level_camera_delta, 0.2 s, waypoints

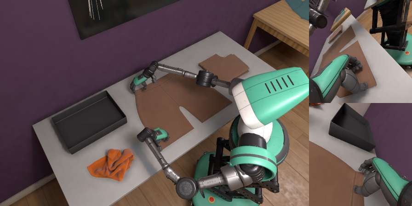R -109 1232 1028, -1 100 -1, -98 -1 -22, 50, tips 15 15 124, 21 79 125, 4 79 125, -12 80 122, -28 82 110. L 36 1244 633, 0 100 0, -79 0 -62, 50, tips 15 -15 124, 21 -79 125, 4 -79 125, -12 -80 122, -27 -82 109. Base. Camera 1279, 0 80 60, 100 0 0

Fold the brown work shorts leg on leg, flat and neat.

R500508500500500500501t500500500i500500500m500500500r500500500l500501500 L501507500500500500501t500500500i500500500m500500500r500500500l500500500 B500500500
